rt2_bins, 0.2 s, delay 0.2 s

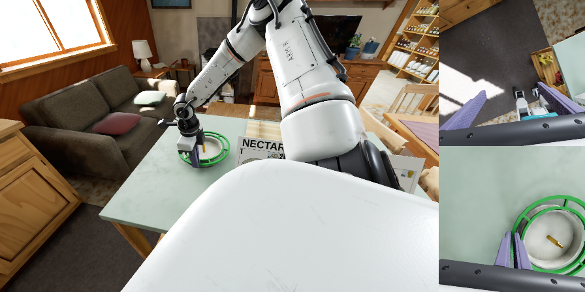R 410 -442 47, 2 -8 -100, 28 -96 8, 8. L 464 177 409, 0 0 -100, 0 -100 0, 128. Base. Head -62 40. Camera 110 -75 526, 36 -68 -64, -88 -47 0

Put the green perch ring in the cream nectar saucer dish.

0 129 128 121 128 128 128 255 128 128 128 128 128 128 0 128 128 128 128 128
